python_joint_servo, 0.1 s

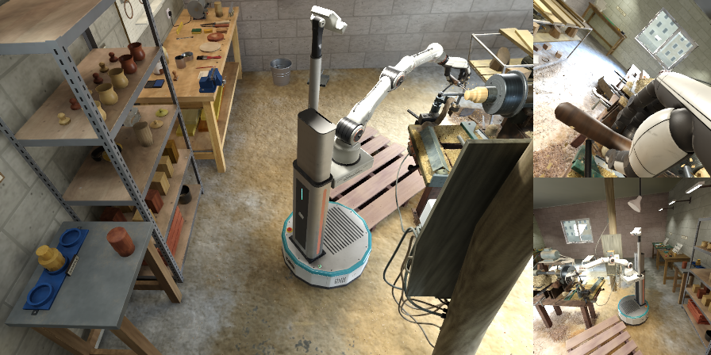R joints -9 55 42 -63 54 43, 967 19 273, 26 -23 -94, 85 -42 33, 26, tips 22 39 176, 30 86 178, 6 85 177, -18 81 172, -39 84 155. Torso joints 574. Base. Camera -969 -939 1387, 34 60 -72, 84 -53 -5
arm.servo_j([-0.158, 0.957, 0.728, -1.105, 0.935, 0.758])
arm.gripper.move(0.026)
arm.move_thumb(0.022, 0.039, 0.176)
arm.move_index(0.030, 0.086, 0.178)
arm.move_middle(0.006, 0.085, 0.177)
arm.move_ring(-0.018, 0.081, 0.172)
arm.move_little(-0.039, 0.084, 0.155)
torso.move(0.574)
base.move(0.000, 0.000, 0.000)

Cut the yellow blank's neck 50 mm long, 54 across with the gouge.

arm.servo_j([-0.153, 0.951, 0.739, -1.105, 0.932, 0.755])
arm.gripper.move(0.011)
arm.move_thumb(0.015, 0.065, 0.168)
arm.move_index(0.029, 0.070, 0.172)
arm.move_middle(0.006, 0.077, 0.174)
arm.move_ring(-0.017, 0.078, 0.171)
